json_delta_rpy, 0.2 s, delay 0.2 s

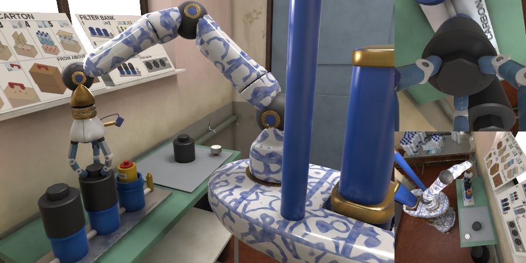R 424 337 201, 1 0 -100, -76 65 -1, 43, tips 0 -30 146, 25 15 146, -24 15 146. Base. Camera -276 679 541, 64 -70 -32, -75 -66 -5

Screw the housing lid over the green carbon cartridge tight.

{"arm": {"position": {"x": -0.2, "y": -0.7, "z": -0.4}, "rotation": {"roll": 0.1, "pitch": -0.1, "yaw": -21.5}, "grip": 0.19, "middle": {"middle_x": -1.0, "middle_y": -0.1, "middle_z": 0.5}}}
